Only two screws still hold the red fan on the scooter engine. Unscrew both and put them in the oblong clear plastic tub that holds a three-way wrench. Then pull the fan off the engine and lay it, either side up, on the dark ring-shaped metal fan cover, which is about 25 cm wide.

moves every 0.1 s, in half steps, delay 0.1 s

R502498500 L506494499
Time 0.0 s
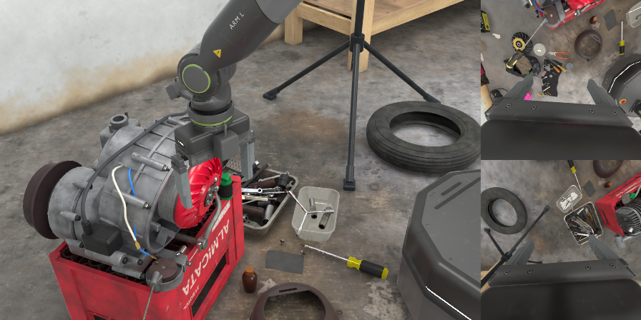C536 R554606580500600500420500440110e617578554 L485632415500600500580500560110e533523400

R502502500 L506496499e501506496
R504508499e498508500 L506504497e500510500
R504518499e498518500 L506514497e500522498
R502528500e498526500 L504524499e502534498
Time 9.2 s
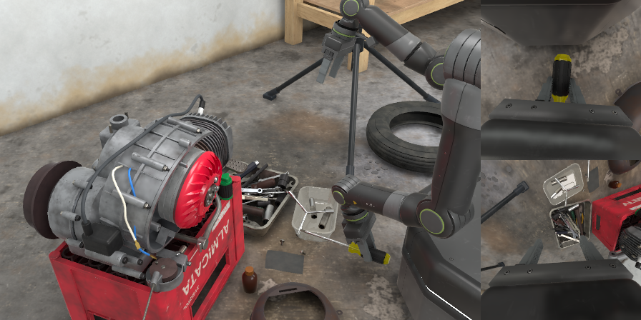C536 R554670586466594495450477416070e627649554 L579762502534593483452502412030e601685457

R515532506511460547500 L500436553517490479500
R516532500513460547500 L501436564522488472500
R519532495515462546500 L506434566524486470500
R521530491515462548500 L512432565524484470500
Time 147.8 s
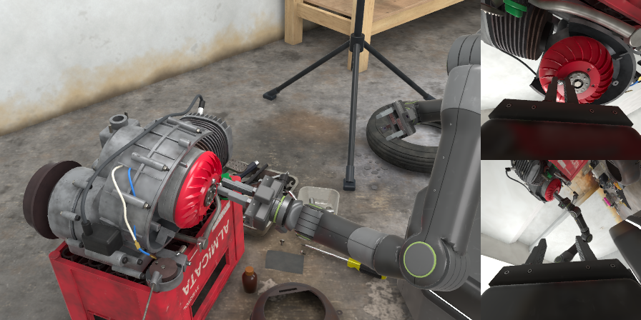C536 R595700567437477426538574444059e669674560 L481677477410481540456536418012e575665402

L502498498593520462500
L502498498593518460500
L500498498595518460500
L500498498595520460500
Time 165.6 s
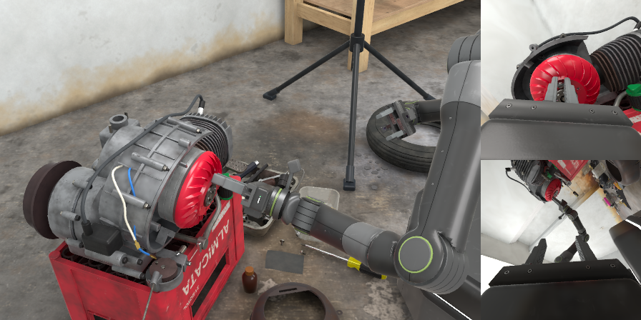C536 R595700567437477426538574444059e669674560 L478668471410481539526549584012e570656395

L499498490603522456500
L499498492595520460510
L499498494557512475507
L502498498512502496500
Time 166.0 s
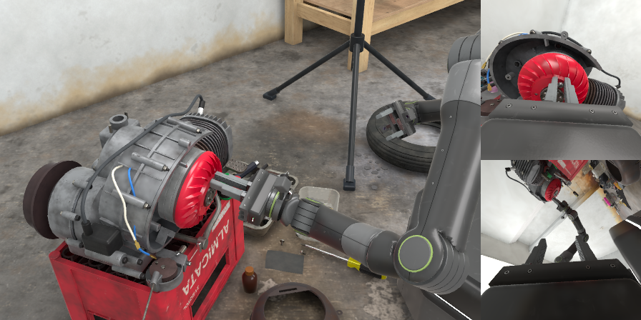C536 R595700567437477426538574444059e669674560 L478668469410481539543469585012e570654394

L502496502460490518500
L505496505420482534500
L505498507401480543500
L503500508397478544500
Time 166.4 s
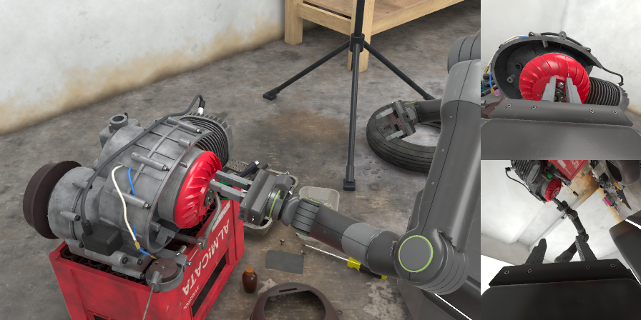C536 R595700567437477426538574445059e669674560 L478668470410481538540493591019e570655394

L503500508399478543500
L503500508409480540500
L503500504443488525500
hold
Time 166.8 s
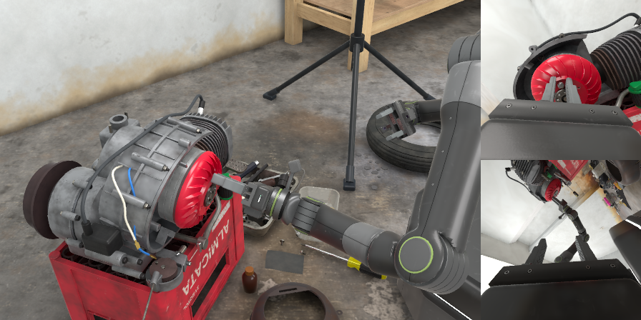C536 R595700567437477426538574444059e669674560 L479668471410480539516567573019e571656395

L502498500
L502498500500500500500
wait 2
L500498500498500500489
L500498500504500499500
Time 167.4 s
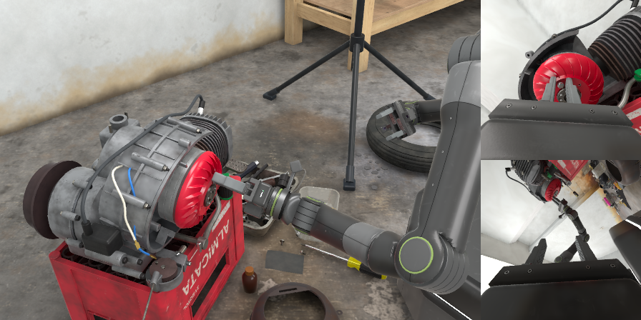C536 R595700567437477426538574444059e669674560 L479668471410480539513574566019e571656395

L501496496542508484500
L501496494582518466500
L499494492599522457500
L497496492601522457500
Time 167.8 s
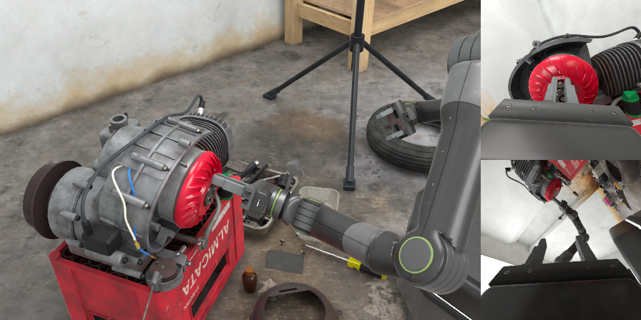C536 R595700567437477426538574444059e669674560 L478668471410480539529539587013e570656395

L497496492603520456500
L497498492595520460506
L499498494557512477500
L500498498512502496500
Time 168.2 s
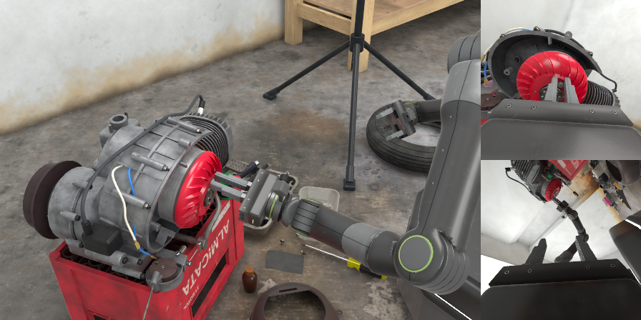C536 R595700567437477426538574444059e669674560 L478668469410481539543464583013e570654394

L502496502460490518500
L503496506420482534500
L503496508403480541500
L505498507399480543500
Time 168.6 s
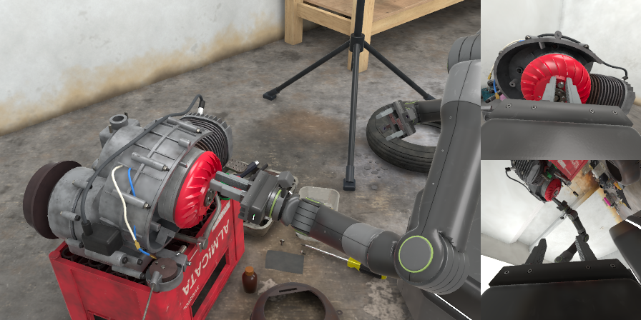C536 R595700567437477426538574444059e669674560 L478668470410481538538503592019e570655394

L505500507399478543500
L503502506407480540489
L503502504441488525500
L502500502483496509500
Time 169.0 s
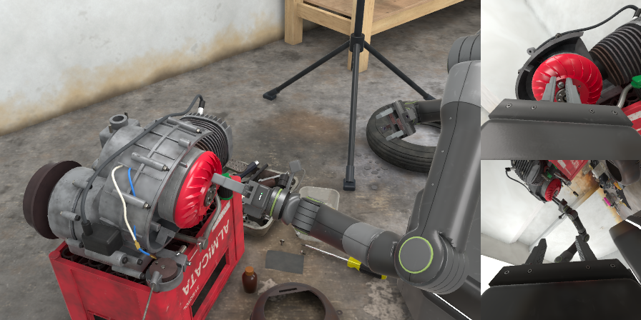C536 R595700567437477426538574444059e669674560 L479668471410481539514571569019e570656395

L500496498538508484500
L499494494582518466500
L499494492599522457500
L497494492603522456495
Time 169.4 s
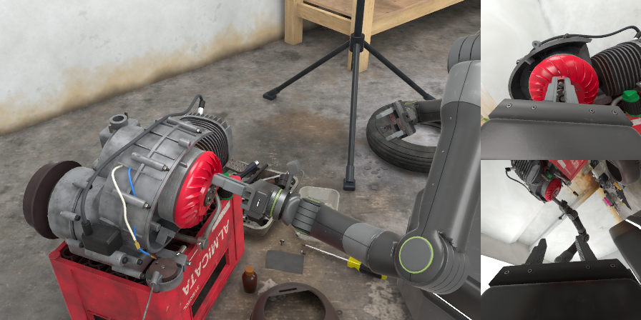C536 R595700567437477426538574444059e669674560 L478668471410480539529539587012e570656395

L497496492603520456504
L497498492595520460510
L497498494559512475507
L500498498512502496500
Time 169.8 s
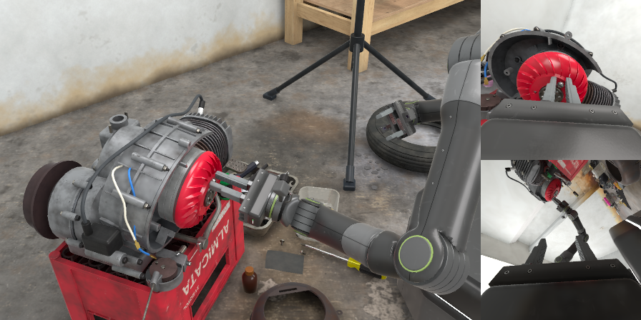C536 R595700567437477426538574444059e669674560 L478668469410481539543463583022e570654394

L503496504458492518500
L505496505420484534500
L505496507403480543500
L505500507399478543500
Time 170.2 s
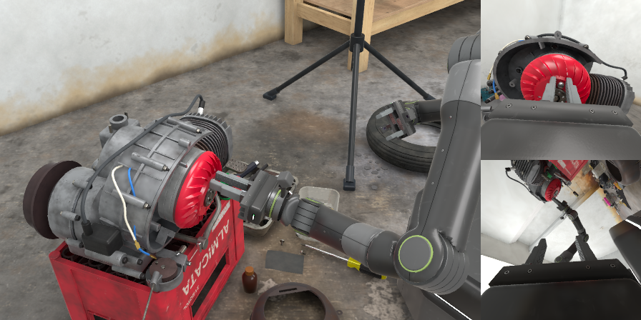C536 R595700567437477426538574444059e669674560 L478668470410481539539503592019e570654394

L503502508399478543500
L503502506407480540489
L503500504441488525500
L502498500485496506500
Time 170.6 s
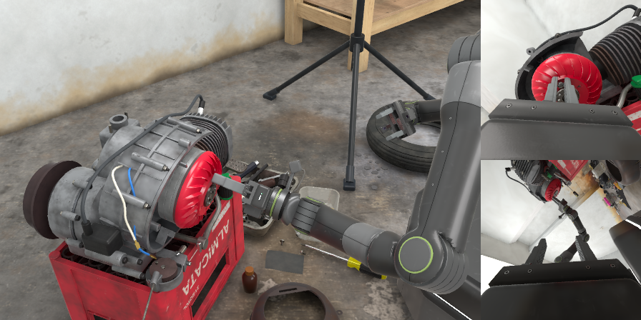C536 R595700567437477426538574444059e669674560 L479668471410480539514571569012e570656395

L501496496538508484500
L501494494582516466495
L499494492599520459500
L499496492603522456504
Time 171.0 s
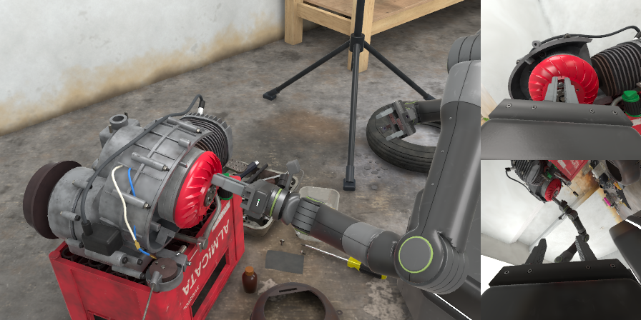C536 R595700567437477426538574444059e669674560 L478668471410481539529538588012e570656395

L499496492603522456500
L499498492595520460510
L499498494557512475507
L500498498512502496500
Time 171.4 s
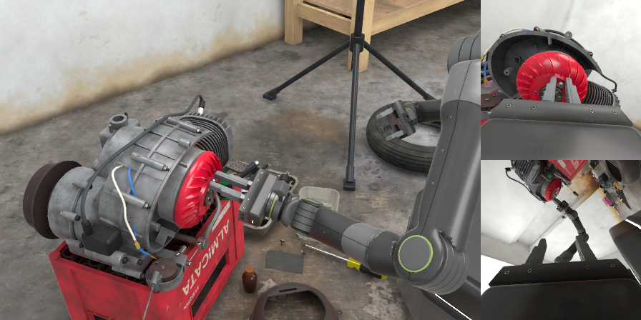C536 R595700567437477426538574444059e669674560 L478668469410481539543463583022e570654394

L503496504460490518500
L505496505420482534500
L505496507403480543500
L503500508399480543500
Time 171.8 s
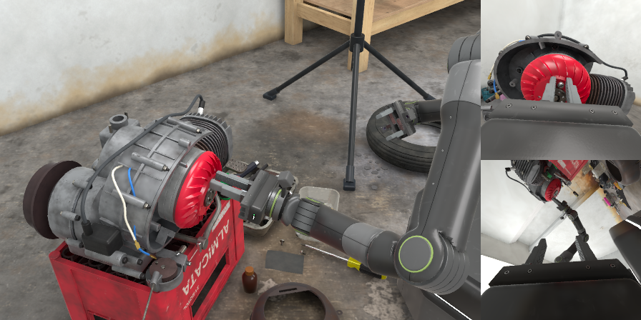C536 R595700567437477426538574444059e669674560 L478668470410481538538503592019e570655394

L503502508399478543500
L503502506407480540489
L503500504441488525500
L502498500483496507500
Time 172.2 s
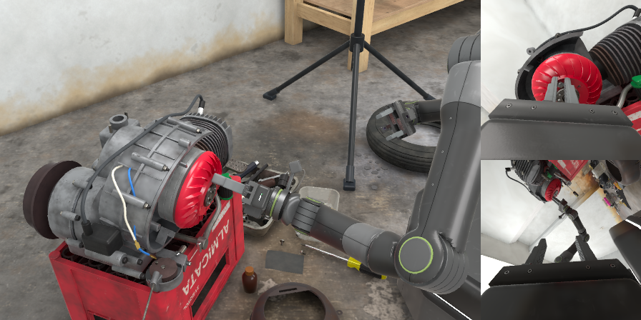C536 R595700567437477426538574444059e669674560 L479668471410480539514571569013e571656395

L502496498538508484500
L501494494582516466495
L499494492599520457500
L499496492601522457500
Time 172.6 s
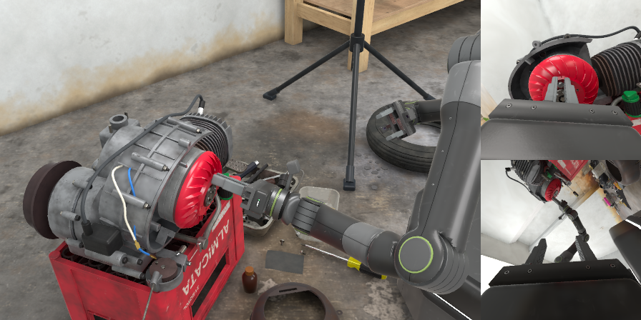C536 R595700567437477426538574444059e669674560 L478668471410481538529538588012e570656395

L499498490603522458504
L499498492595520460510
L499498494557512475507
L500498498512502496500
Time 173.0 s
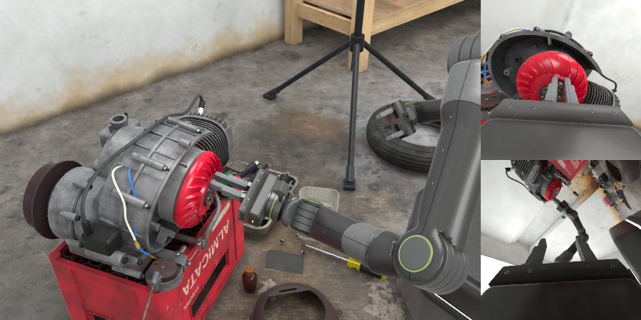C536 R595700567437477426538574444059e669674560 L478668469410481539543464583012e570654394

L502496502460490518500
L505496505420482534500
L505498507403480541500
L503500508399478543500
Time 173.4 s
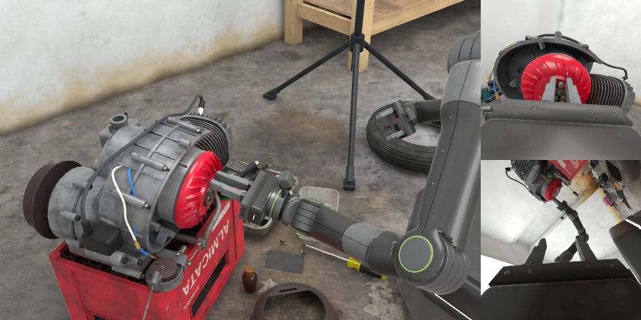C536 R595700567437477426538574444059e669674560 L478668470410481538539504592019e570655394

L503500508399478543500
L503500506407480540500
L503500504443488525500
L502500502481496509500
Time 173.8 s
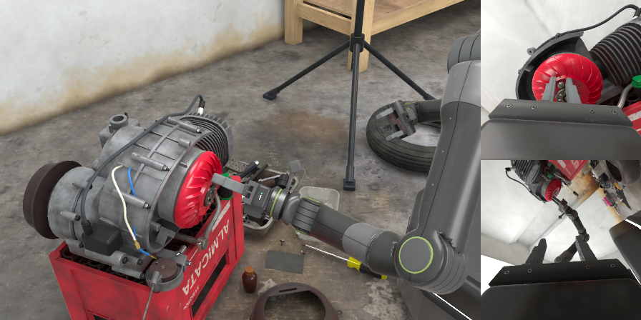C536 R595700567437477426538574444059e669674560 L478668471410480539514571569019e570656395

hold
L502496500500500500500
hold
hold
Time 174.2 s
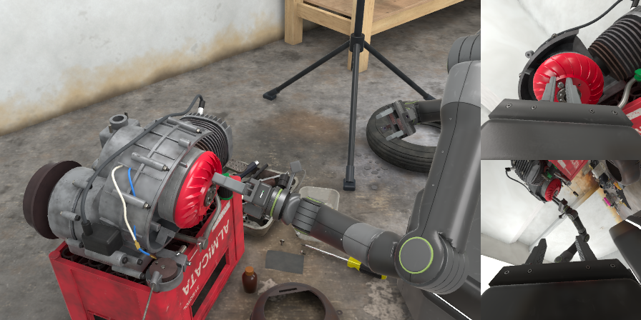C536 R595700567437477426538574444059e669674560 L479668471410480539512574567019e571657395

L500498500498500500489
L500498500504502497500
L502496498542508484500
L501494494582516466500
L499494492599520459500
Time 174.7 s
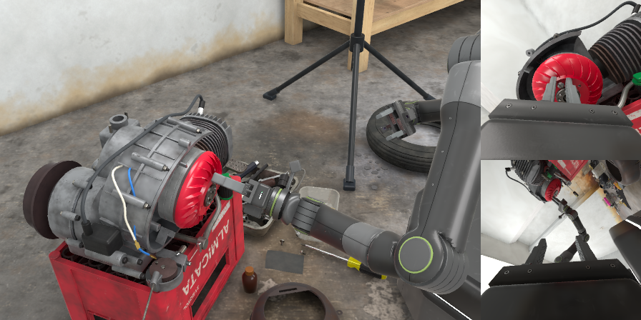C536 R595700567437477426538574444059e669674560 L479668471410480539518564575014e571656395

L499496492601522457500
L499498490603522456495
L499500492595520460510
L499500494557512475506
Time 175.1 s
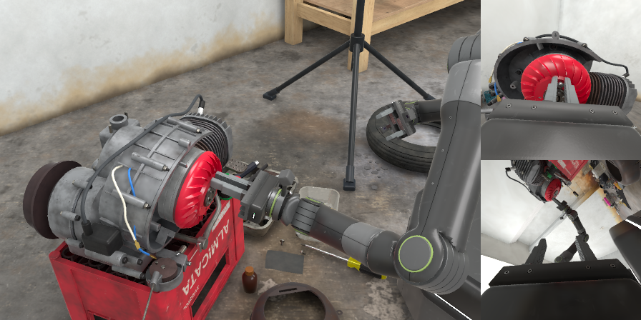C536 R595700567437477426538574444059e669674560 L478668470410481539541487590013e570655394

L502498498512502496500
L502498502460490518500
L503496506420482534500
L505496507403480541500
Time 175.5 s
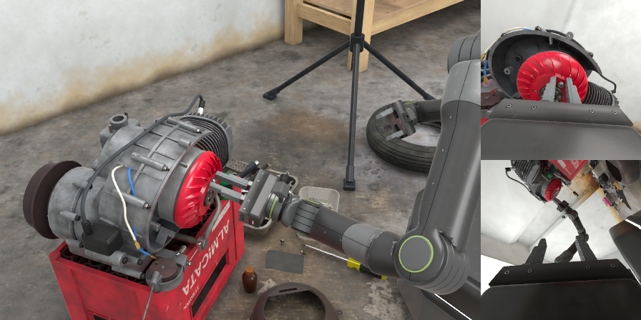C536 R595700567437477426538574444059e669674560 L478668469410481538542474587019e570655394

L505498507399480543500
L503500508399478543500
L503502508407480540489
L503500504441488525500
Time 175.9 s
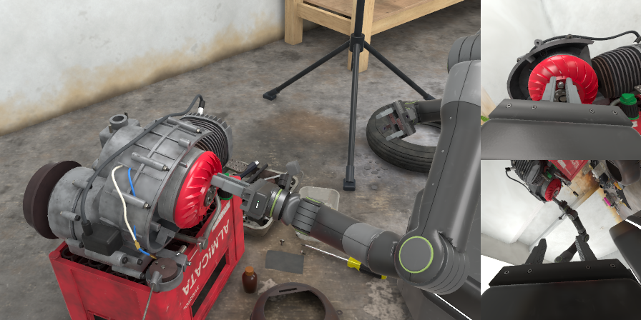C536 R595700567437477426538574444059e669674560 L478668471410480539524552582019e570656395

L502498500483496507500
L502496498538508484500
L499494494582518466500
L499494492599520459500
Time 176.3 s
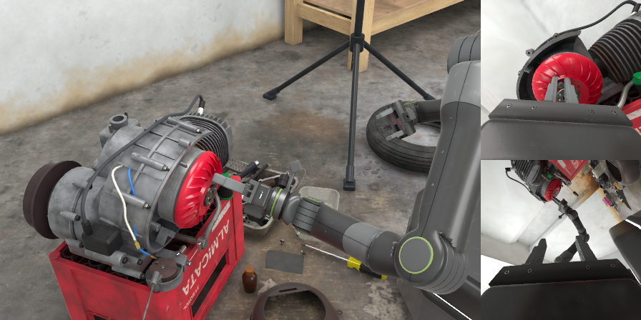C536 R595700567437477426538574444059e669674560 L479668471410481539518564574012e571656395

L499496492603520456495
L499498492603522456500
L497498492595520460510
L499498494559512475507
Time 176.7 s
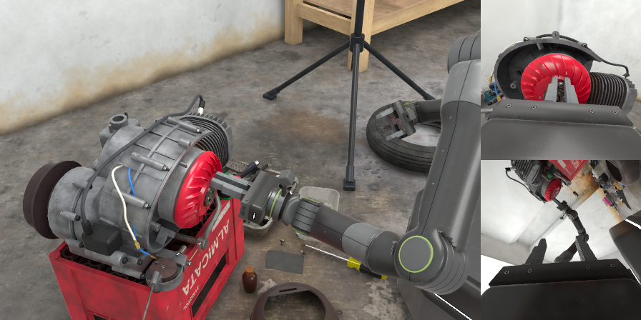C536 R595700567437477426538574444059e669674560 L478668470410481539541487590012e570655394

L500498498512502496500
L502496502458490518500
L505496505420482534500
L505496507403480541500
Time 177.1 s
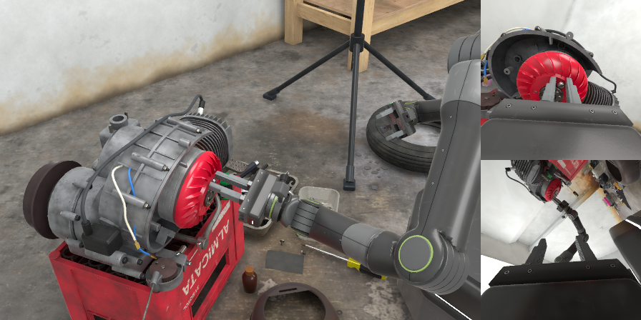C536 R595700567437477426538574444059e669674560 L478668469410481538542475587019e570655394

L503498508399480543500
L503500508399480543500
L503502506407480540489
L503502504441486527500
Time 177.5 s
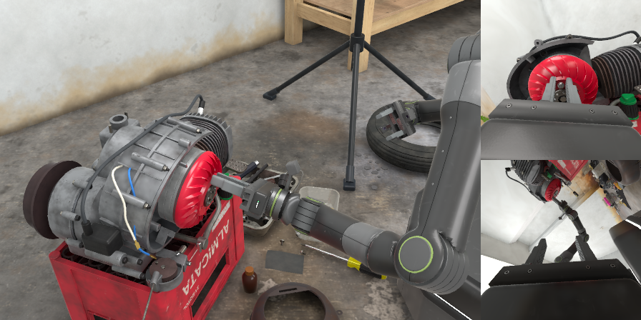C536 R595700567437477426538574444059e669674560 L478668471410481539524552582019e570656394

L502500502485496508500
L502496498538508484500
L499492494580518466500
L499494492599522457500
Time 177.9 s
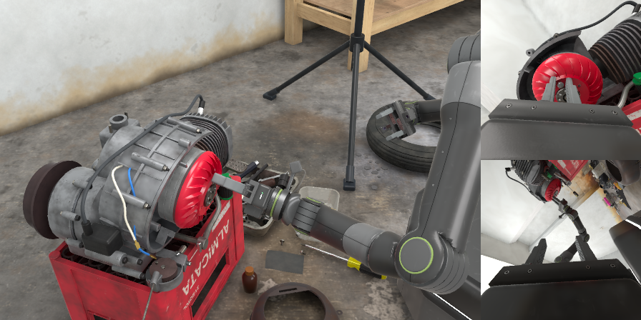C536 R595700567437477426538574444059e669674560 L479668471410480539518564575019e571656395

L499496492603522456500
L499498490603520456500
L499500492595520460507
L499500494557512475500
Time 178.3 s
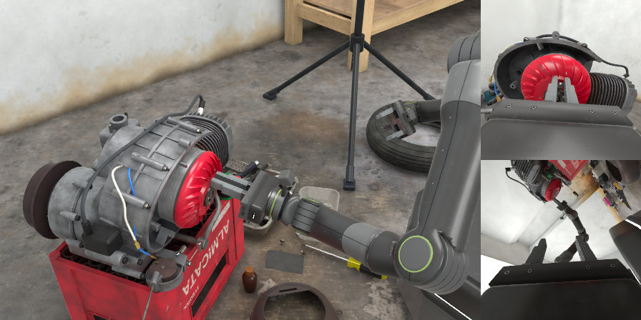C536 R595700567437477426538574444059e669674560 L478668470410481538541487590012e570655394

L502498498510502497500
L502498502460490518500
L505496505420482534500
L505496507403480541500
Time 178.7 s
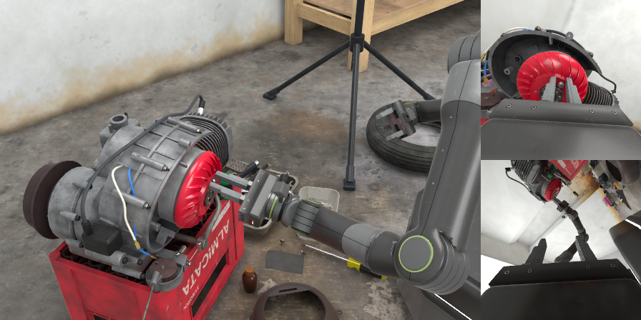C536 R595700567437477426538574444059e669674560 L478668469410480538542474587019e570655394

L503498508399480543500
L503500508399478543500
L503502508407480540489
L503500504441488525500
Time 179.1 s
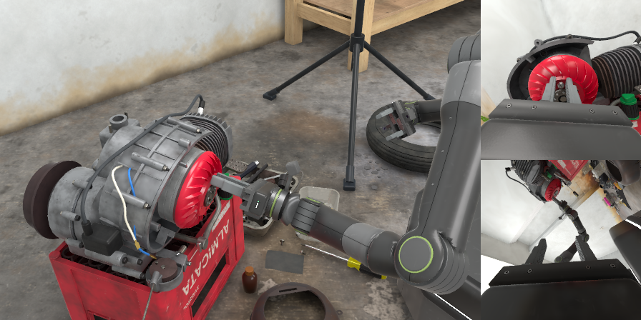C536 R595700567437477426538574444059e669674560 L478668471410480539524552582019e570656395

L502498500485496506500
L502496498538508484500
L499494494580518466500
L499494492599520459500
